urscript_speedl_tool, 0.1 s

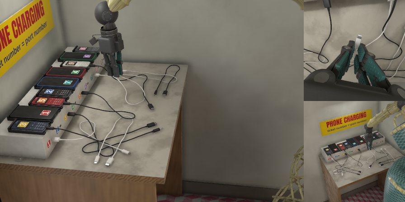R -172 692 1364, 5 100 -6, 52 3 85, 11. Base. Camera 802, -2 52 85, 100 4 0

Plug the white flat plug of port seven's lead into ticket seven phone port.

speedl(in_tool([0.078, -0.193, -0.043, -0.10, -0.01, -0.94]), a=5)
rq_move(255)
set_base([0.000, 0.000, 0.00])
